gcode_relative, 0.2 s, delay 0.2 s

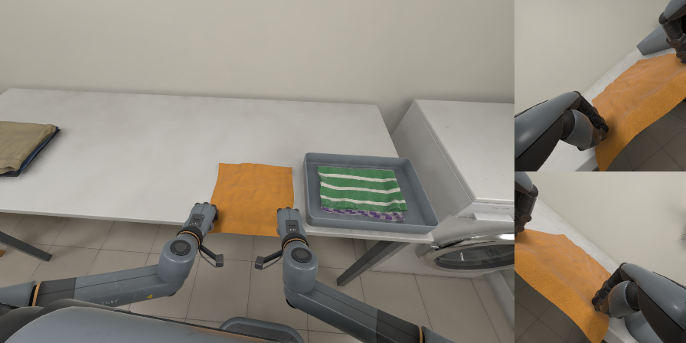R 441 -19 817, 37 5 -93, 92 13 38, 0, tips 14 46 123, 24 51 125, 6 53 125, -13 48 121. L 423 198 817, 38 2 -93, -93 0 -38, 0, tips 16 -45 122, 24 -52 125, 6 -51 124, -13 -48 121. Base. Head 9 52. Camera 124 11 1466, 61 9 -78, 15 -99 0

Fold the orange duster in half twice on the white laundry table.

T1 G91 G1 X-4.0 Y-0.4 Z12.7 A0.6 B-4.1 C0.3 S0.1
T1 M100 (thumb) -1.9 -14.8 5.1
T1 M100 (index) 0.8 9.1 3.0
T1 M100 (middle) 0.0 3.7 1.2
T1 M100 (ring) 0.4 3.1 0.0
T2 G91 G1 X-4.2 Y-0.6 Z13.7 A-0.3 B-4.6 C-0.5 S0.1
T2 M100 (thumb) -2.0 13.7 6.0
T2 M100 (index) 1.0 -8.4 3.4
T2 M100 (middle) 0.0 -6.4 2.8
T2 M100 (ring) 0.0 -5.4 0.0
